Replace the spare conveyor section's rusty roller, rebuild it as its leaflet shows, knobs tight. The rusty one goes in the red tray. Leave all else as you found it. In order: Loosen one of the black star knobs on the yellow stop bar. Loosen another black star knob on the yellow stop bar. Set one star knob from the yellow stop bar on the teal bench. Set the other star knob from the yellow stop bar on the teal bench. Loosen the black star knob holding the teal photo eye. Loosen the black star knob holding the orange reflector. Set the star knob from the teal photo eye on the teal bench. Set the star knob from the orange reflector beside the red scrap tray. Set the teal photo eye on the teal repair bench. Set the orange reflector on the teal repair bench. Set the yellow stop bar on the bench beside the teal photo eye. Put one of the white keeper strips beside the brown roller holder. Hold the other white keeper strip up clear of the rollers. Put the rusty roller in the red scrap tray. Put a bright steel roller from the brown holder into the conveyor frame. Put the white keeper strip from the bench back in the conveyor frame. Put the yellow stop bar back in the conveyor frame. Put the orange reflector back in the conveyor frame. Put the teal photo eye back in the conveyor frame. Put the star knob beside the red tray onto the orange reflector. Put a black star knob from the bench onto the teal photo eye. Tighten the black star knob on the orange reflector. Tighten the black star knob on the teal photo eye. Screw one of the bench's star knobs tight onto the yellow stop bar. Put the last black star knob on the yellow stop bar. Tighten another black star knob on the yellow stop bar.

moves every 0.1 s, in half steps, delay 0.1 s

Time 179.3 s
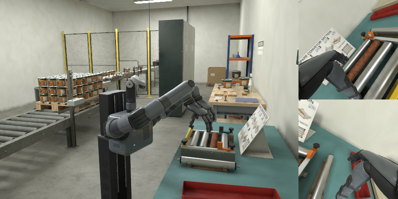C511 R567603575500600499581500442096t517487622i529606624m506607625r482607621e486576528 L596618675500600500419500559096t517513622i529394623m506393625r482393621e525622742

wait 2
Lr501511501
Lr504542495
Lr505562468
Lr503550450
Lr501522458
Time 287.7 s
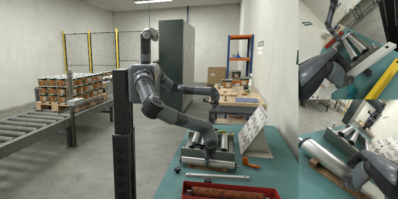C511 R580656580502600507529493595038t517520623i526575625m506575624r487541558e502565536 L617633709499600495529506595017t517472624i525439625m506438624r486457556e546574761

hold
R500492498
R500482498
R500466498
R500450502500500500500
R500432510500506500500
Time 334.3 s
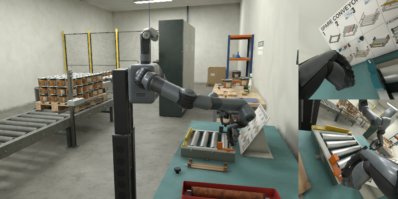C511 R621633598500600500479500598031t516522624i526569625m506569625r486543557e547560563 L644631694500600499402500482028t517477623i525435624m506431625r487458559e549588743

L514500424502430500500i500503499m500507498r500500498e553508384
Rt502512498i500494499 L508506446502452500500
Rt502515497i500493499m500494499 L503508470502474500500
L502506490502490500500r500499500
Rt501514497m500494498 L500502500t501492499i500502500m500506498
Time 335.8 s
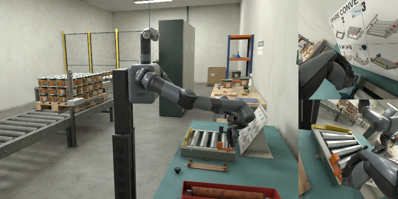C511 R621635599500600500479500598030t517523623i526569625m506569625r486543556e547561564 L648634679499600502420501439029t517478624i525435625m506432625r487459560e558589721

R500514502 L498514500t500498500i500499500r500501502
R500510502 L500512500t500497500
R500506500t501512498m500494498 L500508500t500494499i500501500
Rt501511498 Li500502499r500500499
Ri500494499m500495499 Lt500495499
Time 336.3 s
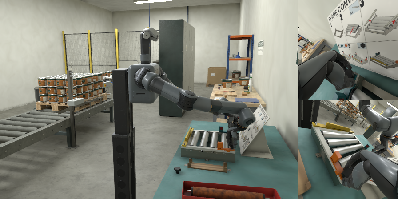C511 R621638599500600500479500598030t517522624i526569625m506569624r486543556e547562565 L647636679500600502420501439029t517478624i525434625m506432624r487459562e557589721

Rt501510498m500496499 Lt500495499m500504499
R500502500i500495499 Lt500492499i500503500m500505499r500499498
R500502500500518500500e487496478 L500502500500516500500t500489498i500505499m500507498r500499498
R500504500500560500500t501509499 L498502498500556500500r500500497
R500506498498592500500t501511498 L498502496500586500500t500492498i500502499m500506498r500499497
R500506496498598500500t501512498 L496502498500592500500t500493499i500501500m500505499e483484585
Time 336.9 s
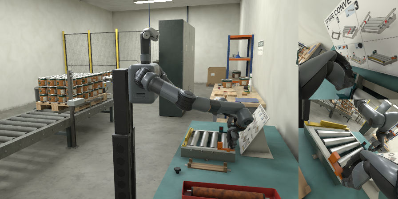C511 R621637599500600500507500600031t517522624i525569625m506569624r486543556e539562555 L647637679500600503407501462027t517477623i525435624m506432624r487459559e555589730

R502508494500592500500 L498502498500586498500t500495499i500501500m500504499
R502510494500586500500i500494499 L498502498498582500500r500500501
R500512494500582500500t501510498e447524474 L498502496498578500500i500501500
R500510496500578498500e444558492 L500502496498578500500t499496500r500501502
R500506496500552498500e460548499 L498502498500580500500
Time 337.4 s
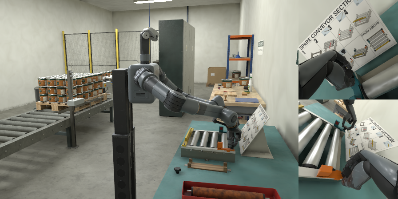C511 R621637600499600500572500570030t517522624i526570625m506569625r486543556e528562546 L646637678502600502405502530028t517477623i525435624m506432625r487458558e554583743

R500500494t501511498m500495499 L498502498500582500500
R502498494i500493498m500494498 L500500498498568502500t500496499i500499500m500503499r500500501
R502494494498502500500 L502492498496536504500t500497499r500500502
Rt501510498m500495498 L502488498498512506500m500501500r500500503
L502486498t499495499i500501500
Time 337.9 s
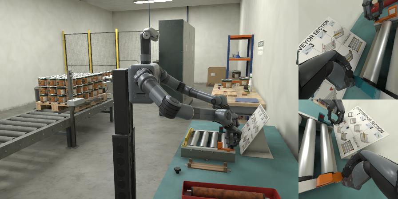C511 R621636600500600500586500551030t517523623i526570625m506569625r486543556e523567546 L645636678501600500439501579030t517480624i525434624m506433624r487459561e560571749

Rt501513497i500492498m500494498 L500486498t499491499i500502500m500503500
Rt501514497i500491498m500493498 Lt500490498i500503499m500503499r500500498
Rt501514497 Lt500492499i500501500
R502494494 L502494498t500495499
Li500499500m500502499
